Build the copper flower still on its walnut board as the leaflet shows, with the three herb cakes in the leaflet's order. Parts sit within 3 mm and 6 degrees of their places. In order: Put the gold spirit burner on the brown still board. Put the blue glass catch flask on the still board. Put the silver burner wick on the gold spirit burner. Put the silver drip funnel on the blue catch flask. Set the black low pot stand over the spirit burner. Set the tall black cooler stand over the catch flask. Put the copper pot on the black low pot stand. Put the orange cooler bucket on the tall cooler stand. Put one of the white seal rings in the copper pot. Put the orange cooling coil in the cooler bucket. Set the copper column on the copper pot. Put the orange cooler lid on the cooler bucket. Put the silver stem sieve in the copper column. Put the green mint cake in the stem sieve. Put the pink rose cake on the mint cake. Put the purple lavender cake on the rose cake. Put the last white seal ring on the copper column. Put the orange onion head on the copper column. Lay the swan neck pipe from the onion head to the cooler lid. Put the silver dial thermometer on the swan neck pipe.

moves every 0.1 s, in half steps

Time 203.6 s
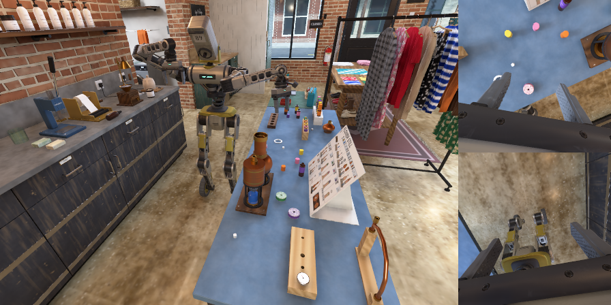C531 R414580601500600500405500530110e357539643 L572614554509599486420499440074e497576566

L553504594505464503500
L553504594505464503500
L555502592505464503500
L555504592505464503500
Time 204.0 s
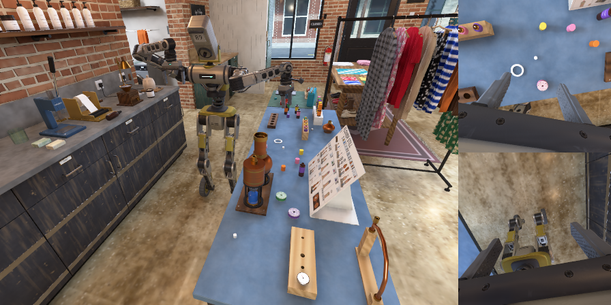C531 R414580601500600500405500530110e357539643 L584615575509599492439499421074e510574563

L552504593505464503500
L552504593502464504500
L552502593502464504500
L553504591502464504500
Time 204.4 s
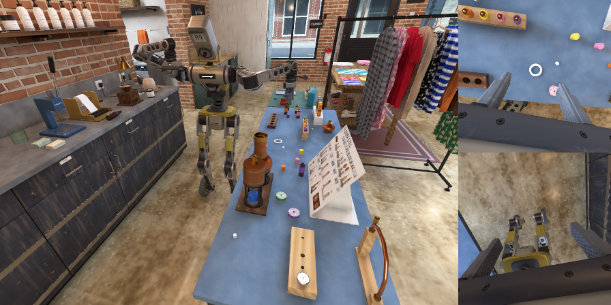C531 R414580601500600500405500530110e357539643 L596615596508600496464499407074e529572564

L553504591502464504500
L551504590502464504500
L548502584502466504500
L539502568501474503500e572504532
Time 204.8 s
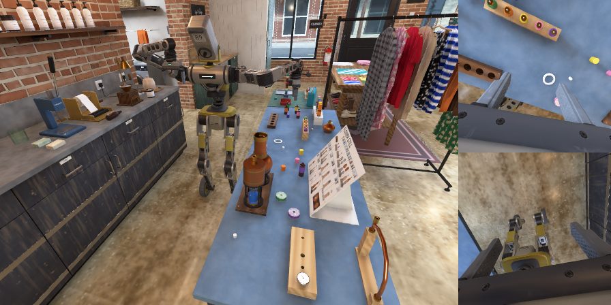C531 R414580601500600500405500530110e357539643 L607616616505600499490500400074e550571570

L530502553501480503500
L523502541501482503500
L520502535500486500500
L512500522500492500500
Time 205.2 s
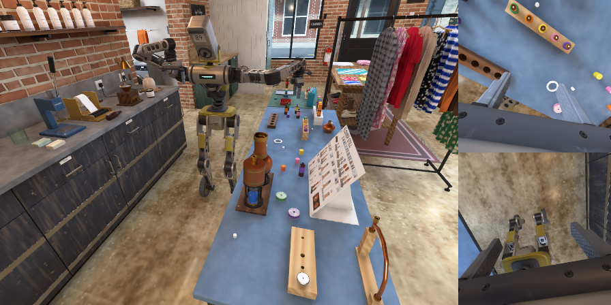C531 R414580601500600500405500530110e357539643 L613617626503600499504499400074e560571576

hold
hold
hold
B501500500
